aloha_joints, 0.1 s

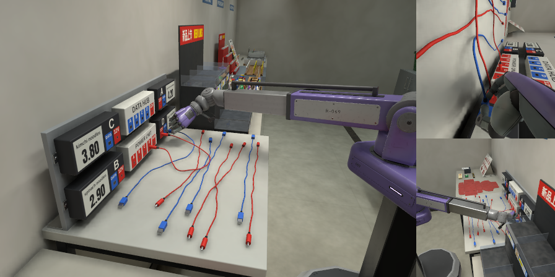R joints 50 84 257 58 -68 -148, 700 -527 897, 69 -35 -64, 43 90 -3, 0, tips 18 35 104, 19 60 105, 7 33 70, -8 29 64, -17 31 56. Torso joints 618. Base. Camera 779 632 1354, -19 -90 -39, -98 20 2
[0.870, 1.464, 0.257, 1.017, -1.185, -2.588, 0.00, 0.018, 0.035, 0.104, 0.019, 0.060, 0.105, 0.007, 0.033, 0.070, -0.008, 0.029, 0.064, -0.017, 0.031, 0.056, 0.618, 0.000, 0.000, 0.000]

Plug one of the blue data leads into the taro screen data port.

[0.866, 1.466, 0.262, 1.016, -1.182, -2.585, 0.00, 0.018, 0.038, 0.101, 0.020, 0.054, 0.101, 0.007, 0.033, 0.070, -0.008, 0.029, 0.063, -0.016, 0.031, 0.057, 0.618, 0.000, 0.000, 0.000]
